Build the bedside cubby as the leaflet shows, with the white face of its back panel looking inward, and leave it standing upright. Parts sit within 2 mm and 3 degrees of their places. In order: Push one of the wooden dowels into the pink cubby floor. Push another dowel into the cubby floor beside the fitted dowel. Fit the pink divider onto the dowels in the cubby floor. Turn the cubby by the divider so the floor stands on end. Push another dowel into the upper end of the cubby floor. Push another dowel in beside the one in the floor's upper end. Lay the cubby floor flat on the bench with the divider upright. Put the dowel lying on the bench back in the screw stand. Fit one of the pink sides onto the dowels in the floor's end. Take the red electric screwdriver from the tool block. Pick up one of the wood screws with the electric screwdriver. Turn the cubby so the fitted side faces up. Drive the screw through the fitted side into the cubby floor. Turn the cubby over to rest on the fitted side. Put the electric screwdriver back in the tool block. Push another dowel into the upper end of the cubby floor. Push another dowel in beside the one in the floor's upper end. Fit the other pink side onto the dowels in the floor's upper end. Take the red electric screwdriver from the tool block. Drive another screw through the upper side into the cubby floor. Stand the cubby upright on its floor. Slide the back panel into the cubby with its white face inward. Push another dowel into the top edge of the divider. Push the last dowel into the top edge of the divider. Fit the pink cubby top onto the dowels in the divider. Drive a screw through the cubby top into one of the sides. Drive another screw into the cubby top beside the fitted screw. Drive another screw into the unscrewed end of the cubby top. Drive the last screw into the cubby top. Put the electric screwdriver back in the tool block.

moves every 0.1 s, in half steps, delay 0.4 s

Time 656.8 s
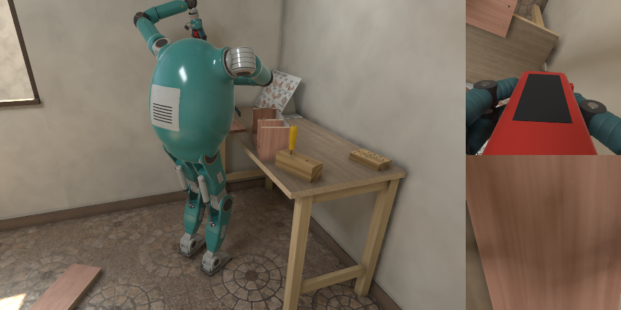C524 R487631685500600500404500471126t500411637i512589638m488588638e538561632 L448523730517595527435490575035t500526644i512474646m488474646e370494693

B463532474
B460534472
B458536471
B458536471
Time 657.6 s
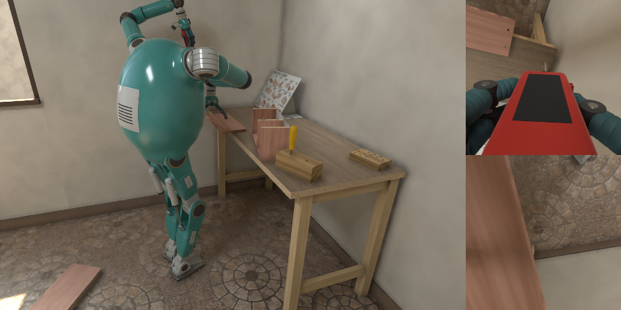C524 R461631673500600500401500484126t500411637i512589638m488588638e505561613 L428523722521595525446490583035t500526644i512474646m488474646e347494697

B477520484
B483514488
B490507493
hold
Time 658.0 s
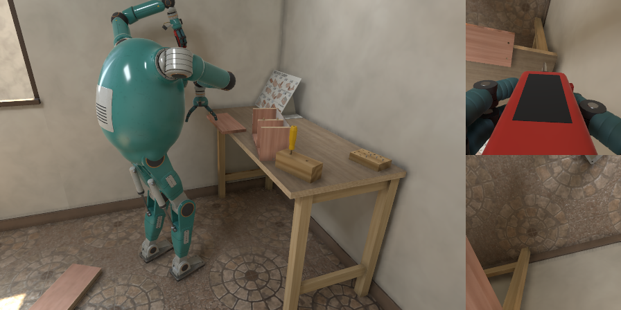C524 R447631668500600500400500492126t500411637i512589638m488588638e487561605 L418523720522595523452490587035t500526644i512474646m488474646e335494700

hold
hold
hold
hold
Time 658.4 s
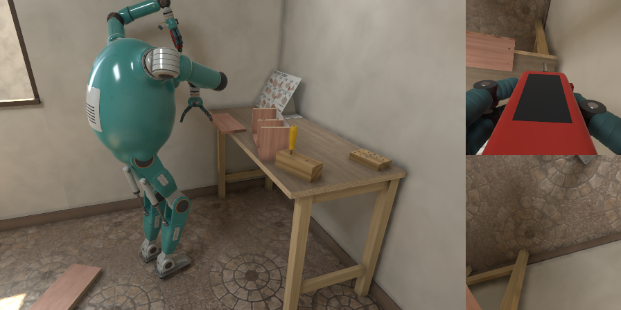C524 R443631666500600500400500494126t500411637i512589638m488588638e480561602 L415523719523595522454490588035t500526644i512474646m488474646e332494702

hold
hold
hold
hold
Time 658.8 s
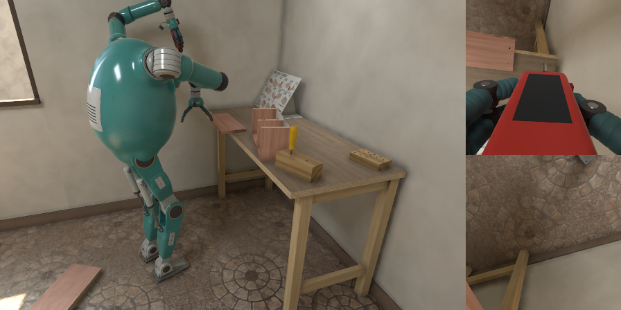C524 R443631666500600500400500494126t500411637i512589638m488588638e481561603 L415523719523595522454490588035t500526644i512474646m488474646e332494702

hold
R507502504506494484500t500508505i500492505m500493505
R516506506511488468500t500513508i500487508m500487508
R519508508514484457500t500513508i500487508m500487508
R522508508517482452500t500511505i500488505m500487505
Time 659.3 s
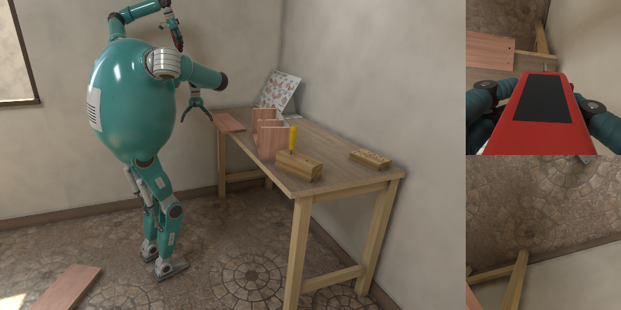C524 R443631666500600500400500494126t500411637i512589638m488588638e481561603 L415523719523595522454490588035t500526644i512474646m488474646e332494702

R522508508518482450500t500509502i500488502m500488502
R525510508518482450500t500507501i500490501m500489501
R525510508516482449500i500487500m500488500
R525510505516482449500t500504500i500488500m500488500
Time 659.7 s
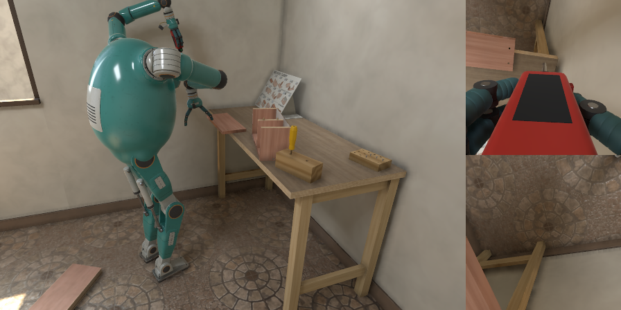C524 R447632668525596510404526486126t500423644i512577645m488577645e478558606 L415523719523595522454490588035t500526644i512474646m488474646e332494702

R523510504518480450500t500509500i500488500m500488500
R522510502518480450500t500510500i500488500m500488500
R521508499518482450500t500509499i500488500m500488500
R521508497517482452500t500508499i500488500m500488500
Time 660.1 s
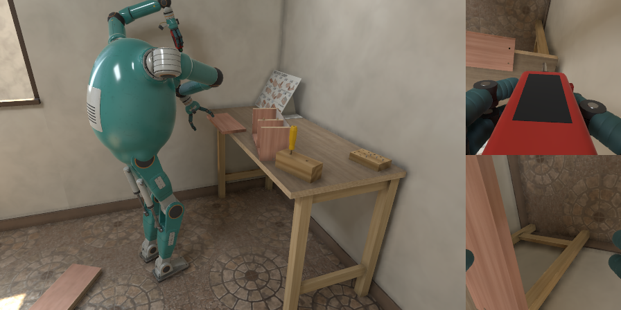C524 R453634670556578527424562479113t500431646i512562647m488561647e472557610 L415523719523595522454490588035t500526644i512474646m488474646e332494702

R517506496514484457500t500508500i500488500m500488500
R515506494514486465500t500509500i500488500m500488500
R511504493513490472500t500510500i500489500m500490500
R507504495509492479500t500511500i500495500m500495500
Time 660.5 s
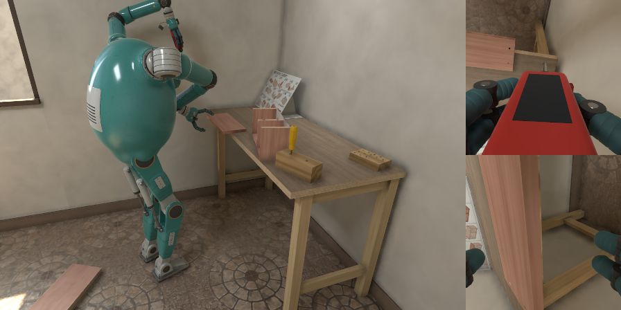C524 R459635671576544548460590482084t500443645i512545646m488545647e464562612 L415523719523595522454490588035t500526644i512474646m488474646e332494702

R504502498505496488500t500510500i500496500m500496500
Rt500511500
Rt500501500
Rt500505499i500494499m500494499
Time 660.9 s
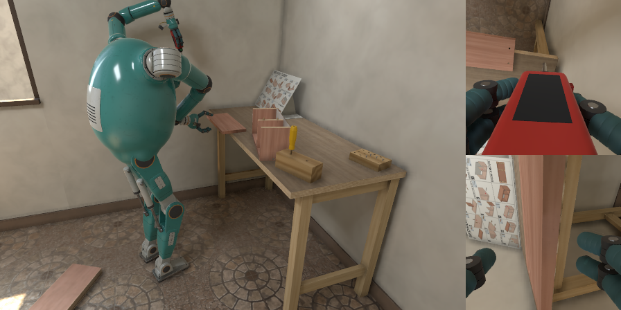C524 R461636670579523557481597488063t500453646i512534647m488534647e459567612 L415523719523595522454490588035t500526644i512474646m488474646e332494702

Rt500505500i500499500m500499500
Rt500507499i500497499m500496499
Rt500502500i500502500m500502500
Rt500501500
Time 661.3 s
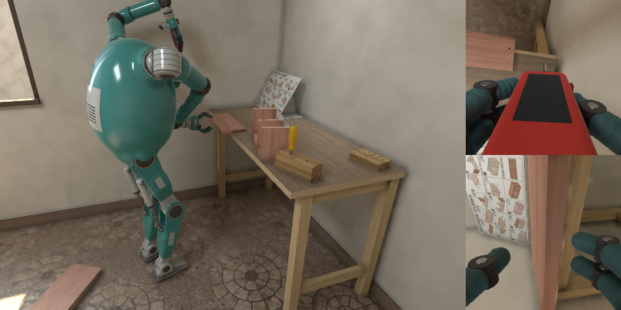C524 R462636670579519558484598489052t500462646i512531647m488531647e459567612 L415523719523595522454490588035t500526644i512474646m488474646e332494702

Rt500503501i500497501m500497501
R503506505505500494500t500504500
R507514511509500486500t500505500m500496500e483540486
R508518512510500485500t500502500i500499500e482552478
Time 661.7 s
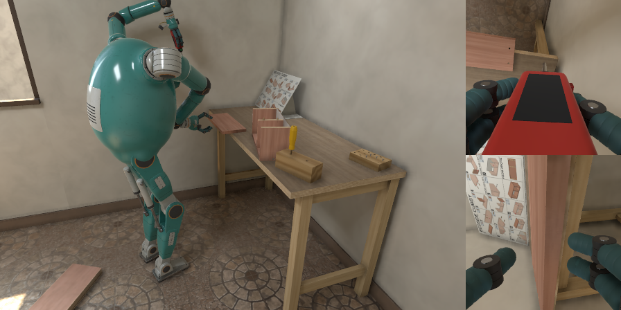C524 R462636670579520558484598489045t500468645i512530646m488529646e459567612 L415523719523595522454490588035t500526644i512474646m488474646e332494702

R511516512510500485500t500507499i500495499m500495499e479552475
R517512517510498485500t500502500i500498500m500498500e481544476
R523512522509498489500t500507498i500493498m500494498e485538477
R531508526t500499500i500501500m500502500e496526483
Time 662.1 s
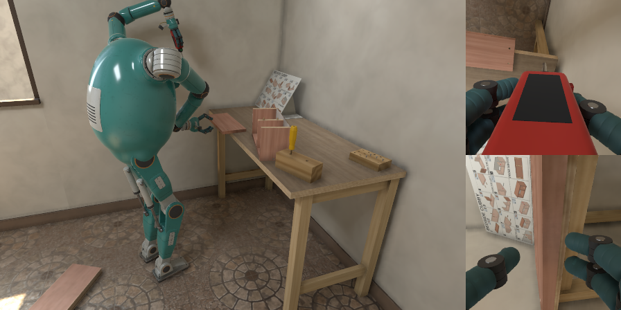C524 R463638672580510559492599494037t500472645i512526647m488526647e456575609 L415523719523595522454490588035t500526644i512474646m488474646e332494702

R535500527t500498501e506514487
R535498524e507510488
R527502520e505510491
R517502511e504508495
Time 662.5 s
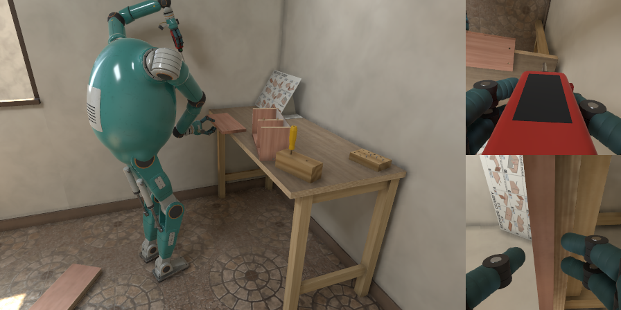C524 R469640677580500559500600500029t500476644i512522646m488522646e453583605 L415523719523595522454490588035t500526644i512474646m488474646e332494702

hold
hold
R500498500
hold
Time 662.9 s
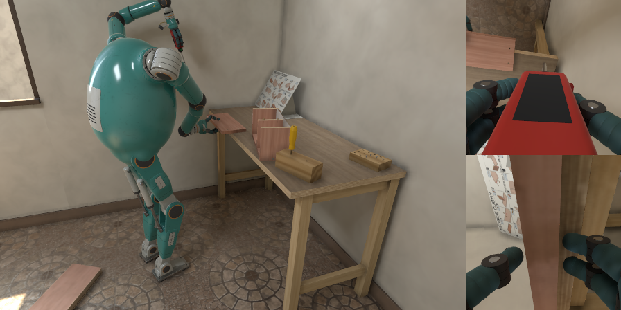C524 R474640681580501559500600500034t500474646i512524646m488525646e454585602 L415523719523595522454490588035t500526644i512474646m488474646e332494702

R500500500
hold
hold
Rt500505499i500496500m500497500
Rt500506499m500496500
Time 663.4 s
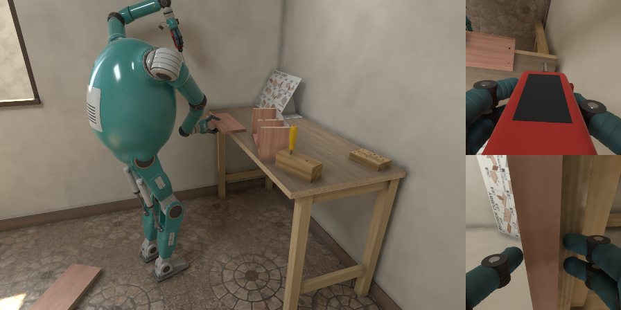C524 R474640681580501560500600500034t500474646i512524646m488525646e454585603 L415523719523595522454490588035t500526644i512474646m488474646e332494702

Rt500505500i500496500
Rt500504500i500496500m500496500
Rt500504500i500496500m500496500
Rt500504500i500496500m500496500
Rt500504500i500496500m500496500
Rt500502500i500496500m500496500
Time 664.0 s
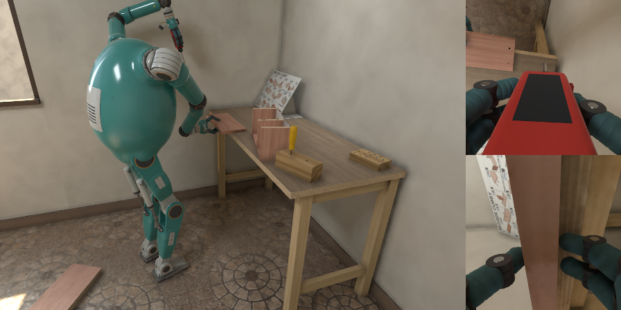C524 R474640681580501560500600500024t500480645i512520646m488521646e454585603 L415523719523595522454490588035t500526644i512474646m488474646e332494702

Rt500499500i500496500m500496500
Ri500501500m500496500
Rt500509497i500494498m500495498
Rt500528486i500480491m500482492
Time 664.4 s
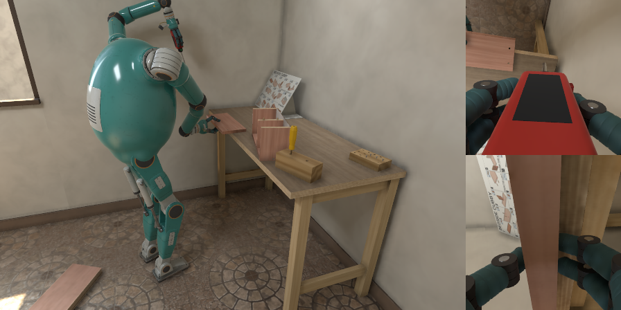C524 R474640681580500560500600500016t500483645i512516647m488516646e454585603 L415523719523595522454490588035t500526644i512474646m488474646e332494702

Rt500540473i500468482m500469482
Rt500542468i500464479m500465479
Ri500464479m500465479
hold
Rt500540470
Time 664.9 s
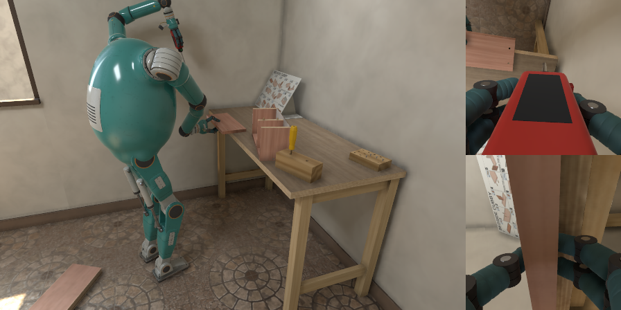C524 R474640681580500560500600500012t500485645i512514646m488514646e454585603 L415523719523595522454490588035t500526644i512474646m488474646e332494702

hold
hold
R500478500
R500456500
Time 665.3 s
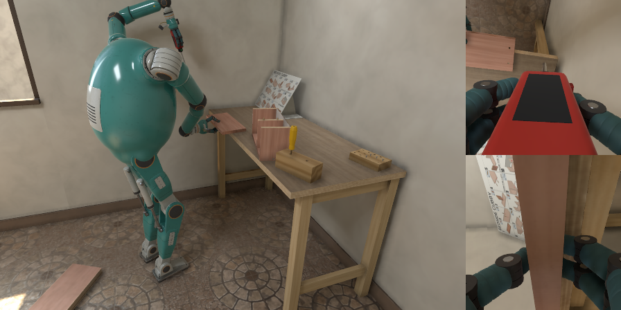C524 R474640681580501560499600500011t500486644i512514646m488514646e454585603 L415523719523595522454490588035t500526644i512474646m488474646e332494702

R503438500
R508432494
R517426486
R525422479
R528420476e557438500
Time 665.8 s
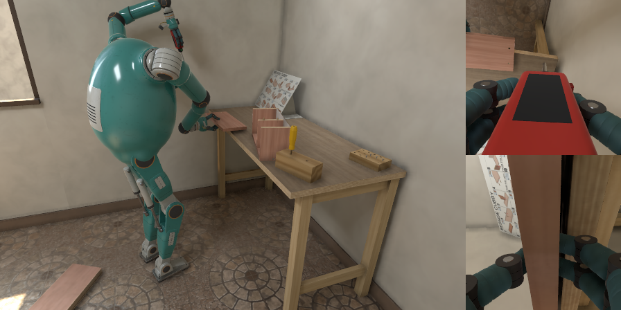C524 R474633681580502560499600499011t500486644i512514646m488514646e461579604 L416523719523595522454490588035t500526644i512474646m488474646e332494702

R527420473e552436497
R527420473e550438492
R527422473
R527422470
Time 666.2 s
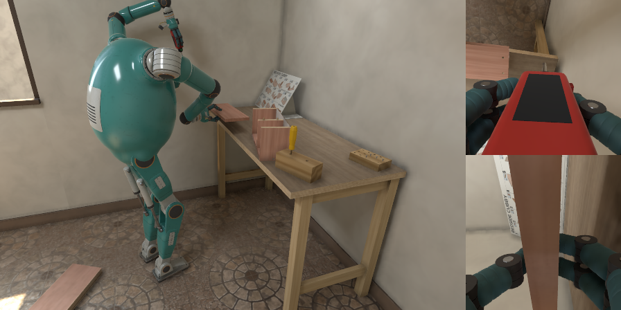C524 R479617677580502560498600499011t500486644i512514646m488514646e475566605 L416523719523595522454490588035t500526644i512474646m488474646e332494702

R526420469
R524422468
R522422467
R521426465
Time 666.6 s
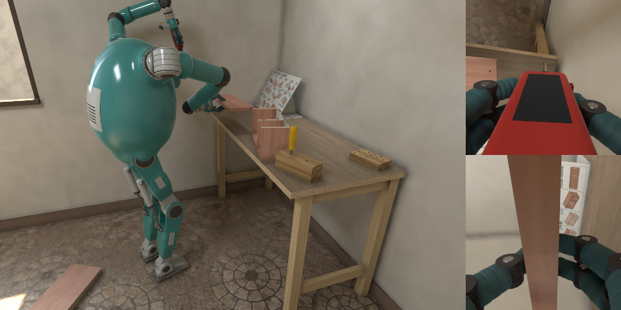C524 R485600671580502560498600499011t500486644i512514646m488514646e486552601 L416523719523595522454490588035t500526644i512474646m488474646e332494702

R515432466
R510442472e517454483
R508456478e510464488
R503476487
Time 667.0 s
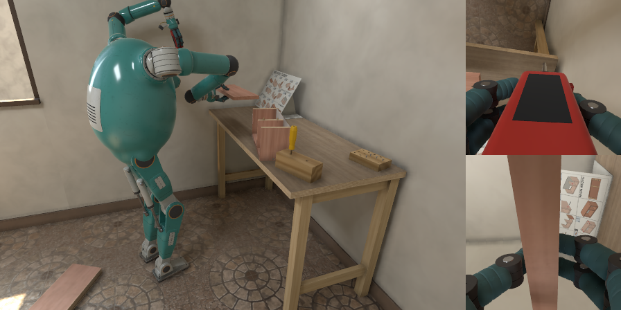C524 R490582663580502560499600499011t500486644i512514646m488514646e495539595 L416523719523595522454490588035t500526644i512474646m488474646e332494702

hold
R500498500
hold
B500500499
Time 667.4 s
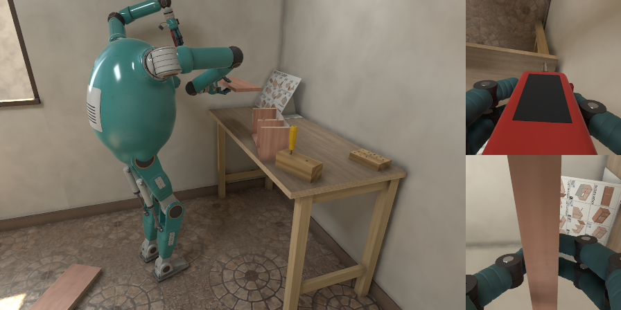C524 R492574659580501560499600499011t500486644i512514646m488514646e498531591 L415523719523595522454490588035t500526644i512474646m488474646e332494702

Rt500540471i500463478m500464479 B500497491
B500491477
B500484460
B501479447
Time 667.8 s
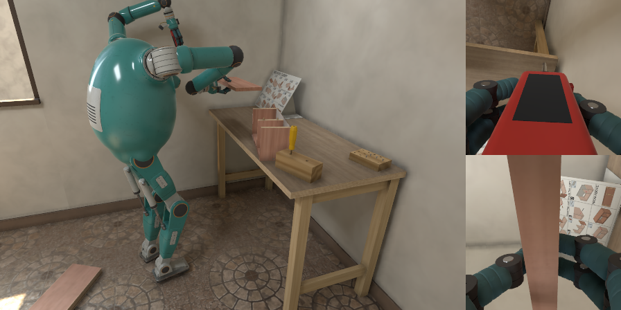C524 R492574659580501560499600499011t500486644i512514646m488514646e498531591 L416523719523595522454490588035t500526644i512474646m488474646e332494702

B500475437
B500474433
B500474433
B500476438
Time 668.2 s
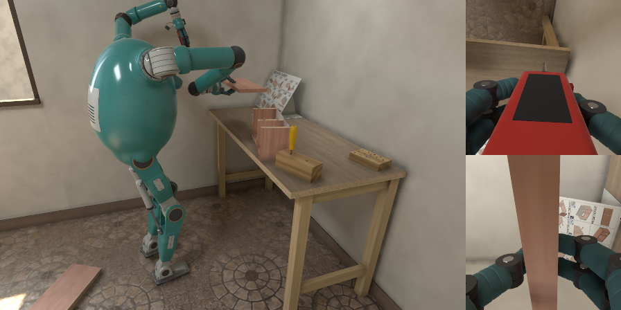C524 R506574639588501548499600500011t500486644i512514646m488514646e502531575 L438523709526595519467490594035t500526644i512474646m488474646e349494703

B500480447
B500485461
B500491476
hold
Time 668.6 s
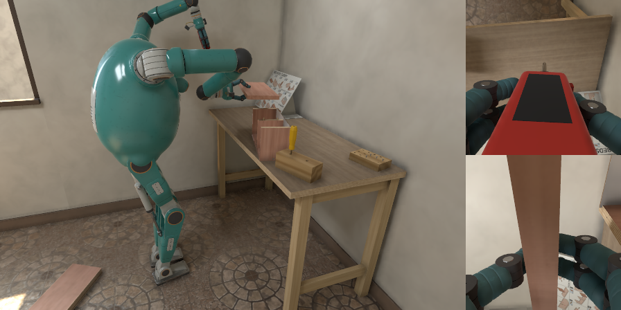C524 R521574606595501530499600500011t500486644i512514646m488514646e505531543 L469523688529595514486490598035t500526644i512474646m488474646e381494699

hold
hold
hold
hold
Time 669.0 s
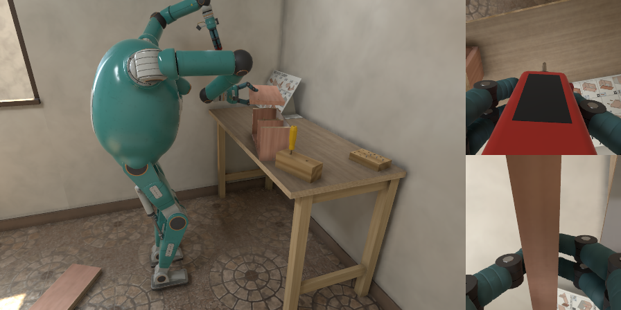C524 R524574595597501524499600500011t500486644i512514646m488514646e504531531 L477523680530595512492490599035t500526644i512474646m488474646e393494696

hold
hold
hold
R518514491500488500500
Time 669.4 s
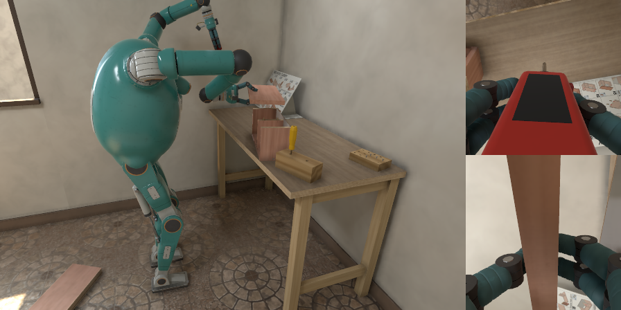C524 R524574596597501525499600500011t500486644i512514646m488514646e504531531 L476523681530595512492490599035t500526644i512474646m488474646e392494697

R535532481503480499500
R537544474501484498500
R530546471501492498500
R518540474501500498500
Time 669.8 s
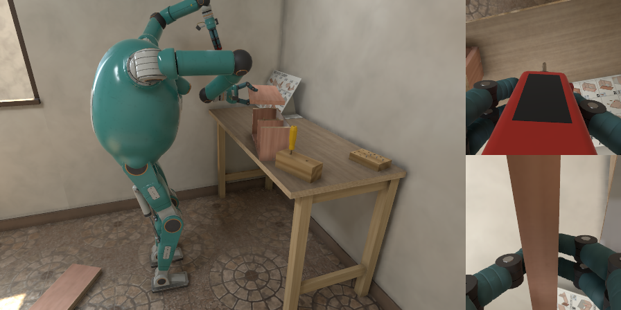C524 R525576596596502528498600500011t500486644i512514646m488514646e504531529 L476523681530595512492490599035t500526644i512474646m488474646e392494696

R510532480501504498500
R504516489
hold
hold
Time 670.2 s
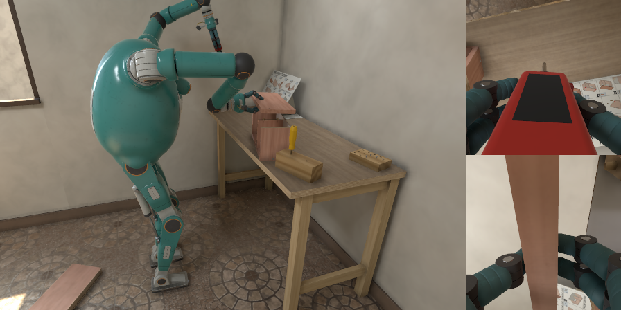C524 R532586590594501535498600501011t500486644i512514646m488514646e506534522 L477523681530595512492490599035t500526644i512474646m488474646e393494696

hold
hold
R499508504499502496500
R498520508498504493500
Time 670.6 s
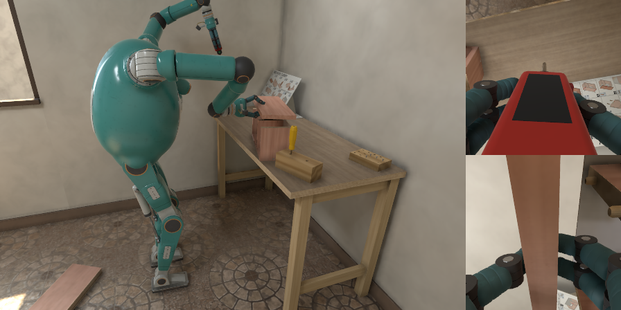C524 R532588589594501534498600501011t500486644i512514646m488514646e506536521 L476523681530595512492490599035t500526644i512474646m488474646e392494696

R497526510498504493500
R497524510500502494500
R498522506499502496500
R497520501
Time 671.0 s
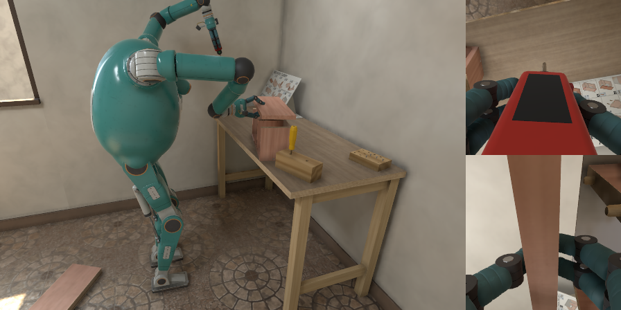C524 R532591589595500532500600500011t500486644i512514646m488514646e505539523 L476523681530595512492490599035t500526644i512474646m488474646e392494696

R497510501501500496500
hold
hold
hold
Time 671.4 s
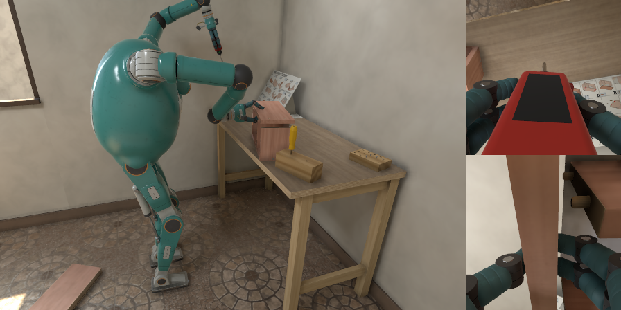C524 R532596591595498531502600499011t500486644i512514646m488514646e504544526 L476523681530595512492490599035t500526644i512474646m488474646e392494696

hold
hold
R501498498e501496504
R501500498502500501500e499496502
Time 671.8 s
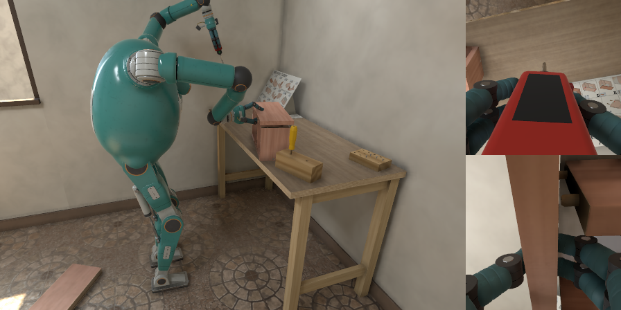C524 R532597591595497531503600500011t500486644i512514646m488514646e504545526 L476523681530595512492490599035t500526644i512474646m488474646e392494696

R500502500e499500502
R500502500
R500506500t500539472i500463477m500464478
R500504500
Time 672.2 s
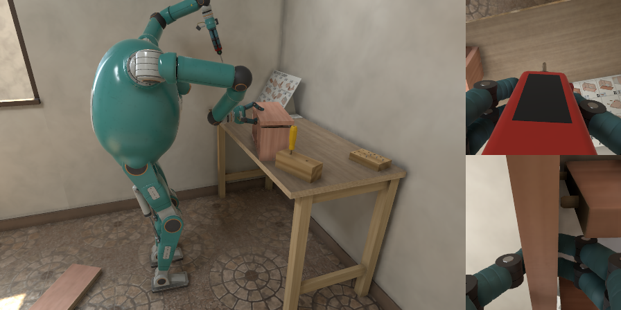C524 R532597591595498531502600500011t500486644i512514646m488514646e504545527 L476523681530595512492490599035t500526644i512474646m488474646e393494696

R498504499
R498506499
R501508498
R501508498
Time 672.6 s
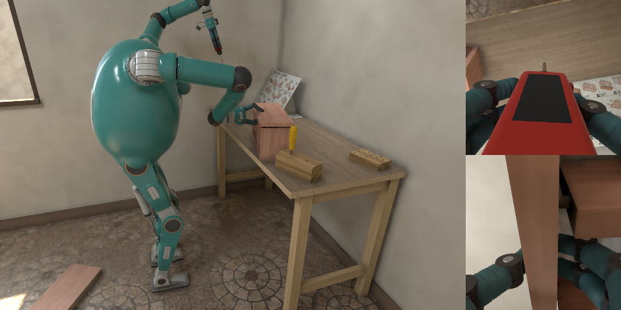C524 R532598591595498531502600500011t500486644i512514646m488514646e504546527 L476523681530595512492490599035t500526644i512474646m488474646e393494696

R500498500
hold
hold
R500498500501500498500
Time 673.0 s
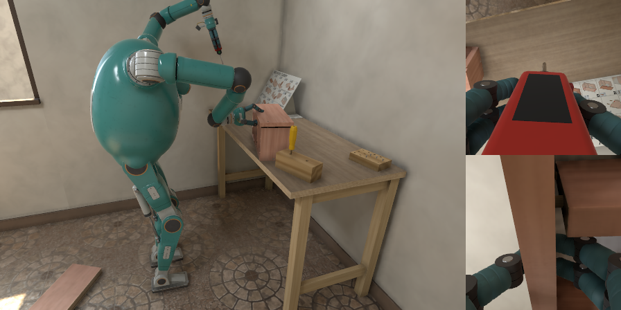C524 R532599591595498531502600501011t500486644i512513645m488514645e503547527 L476523681530595512492490599035t500526644i512474646m488474646e392494696

hold
hold
R503500499500500500500t500532481i500471485m500472485
Rt500512495i500489496m500490496
Rt500499500i500501500m500501500
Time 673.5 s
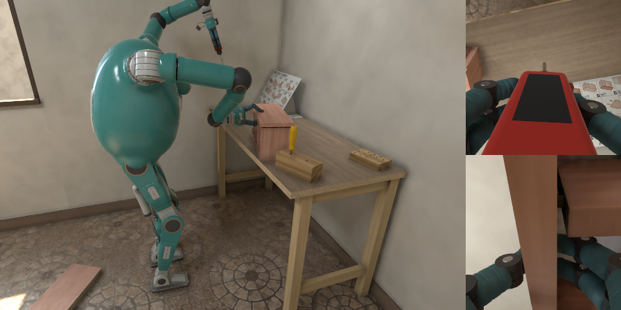C524 R532599591595498531502600500011t500486644i512514645m488514645e504546527 L476523681530595512492490599035t500526644i512474646m488474646e393494696

Rt500498500i500502500m500502500
R500500500t500498500i500503500m500503500
Rt500497500i500503500m500503500
R498500499t500487500i500513500m500513500
Rt500487501m500512501
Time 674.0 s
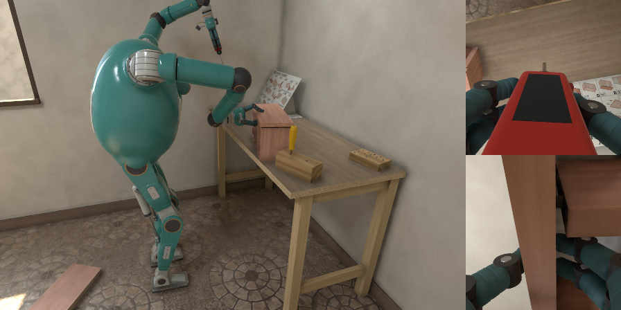C524 R532599591595498531502600500015t500483645i512516646m488516646e504546527 L476523681530595512492490599035t500526644i512474646m488474646e392494696

Ri500510501
hold
R494498498m500502500
R469500491
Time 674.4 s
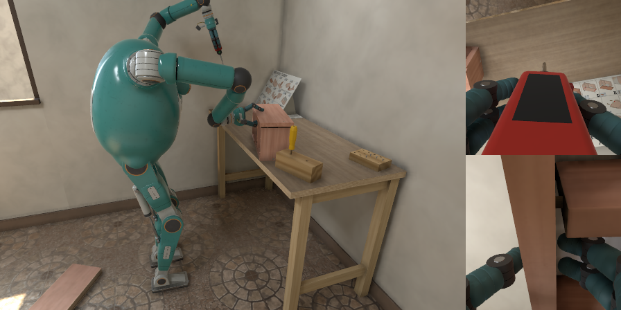C524 R531599591595498531502600500038t500471645i512527646m488527646e504547527 L476523681530595512492490599035t500526644i512474646m488474646e393494696

R443502480500498500500e497522491
R432502477500492500500e498534472
R436496476502484501500e500530454
R455488482504468501500e507506431
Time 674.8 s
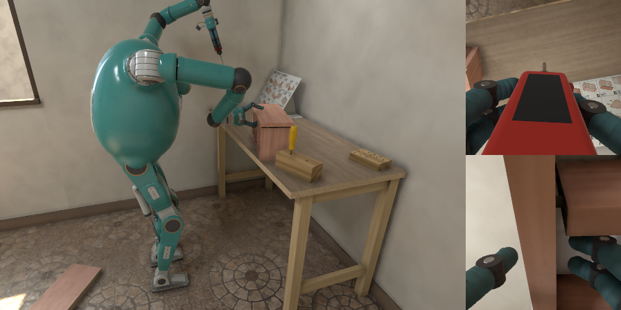C524 R527599589595498531502600500043t500469646i512530647m488529647e503547527 L476523681530595512492490599035t500526644i512474646m488474646e392494696

R478472491506456500500e511476411
R496442505504468501500e508464414
R514412521e505454443
R534404533499512497500e507456498
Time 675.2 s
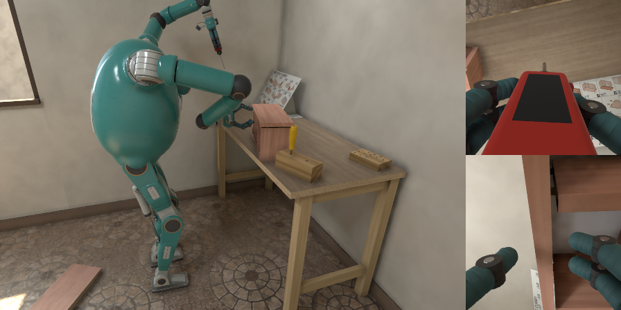C524 R515597585588498547501600503043t500469646i512530647m488530647e504552517 L476523681530595512492490599035t500526644i512474646m488474646e392494696

R542410540497528497500e507466544
R536428540496536499500e503480566
R525442535498536499500e499490571
R513456525498530499500
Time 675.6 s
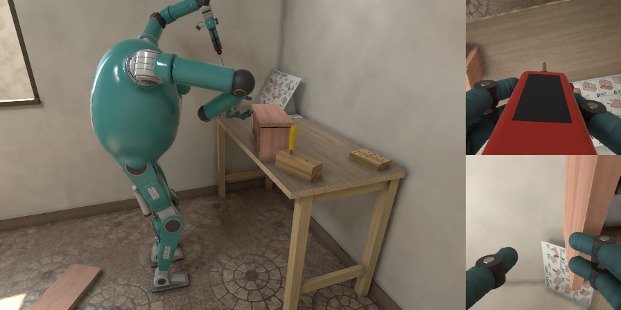C524 R520579590587497549501600503043t500469646i512530647m488530647e505543506 L476523681530595512492490599035t500526644i512474646m488474646e392494696

R507470517498522499500
R504482508500512500500
hold
hold
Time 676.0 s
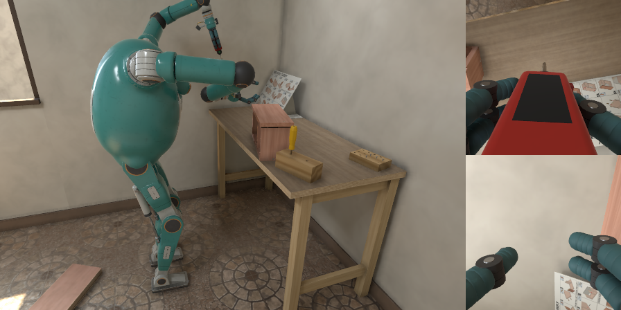C524 R525567597596498527502600500043t500469646i512530647m488530647e506540520 L476523681530595512492490599035t500526644i512474646m488474646e393494696

B500500499
R500500500 B503498491
B508495476
B514492459
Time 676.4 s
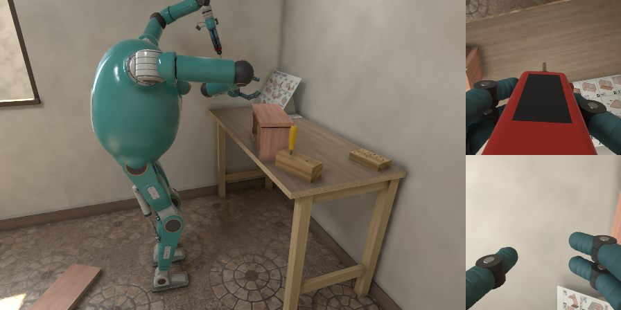C524 R525566597597498524502600500043t500469646i512530647m488530647e505540523 L476523681530595512492490599035t500526644i512474646m488474646e393494696

B518488446
B521486437
B521486435
B520487437
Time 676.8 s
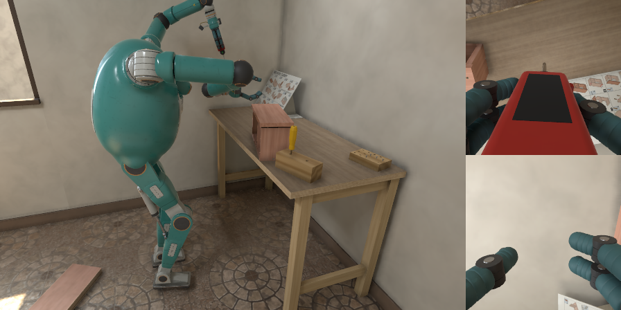C524 R530566588598498517502600500043t500469646i512530647m488530647e506540515 L487523675531595510498490600035t500526644i512474646m488474646e405494696

B518488444
B514491456
B509494472
B504497488
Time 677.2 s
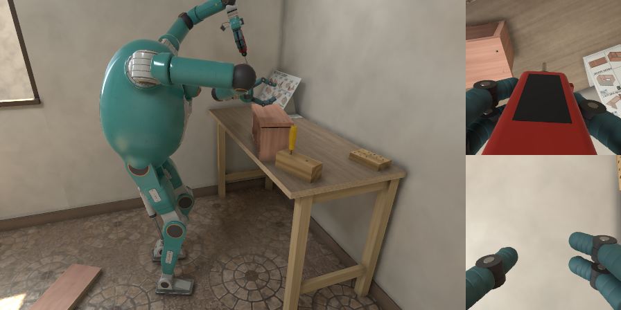C524 R544566555600498496502600500043t500469646i512530647m488530647e504540492 L520523650532595503520490598035t500526644i512474646m488474646e440494689

hold
hold
hold
hold
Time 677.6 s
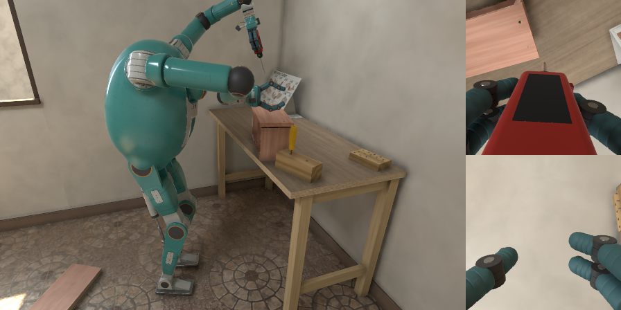C524 R547566543599498489502600500043t500469646i512530647m488530647e502540481 L530523639532595501527490596035t500526644i512474646m488474646e457494683

hold
hold
hold
hold
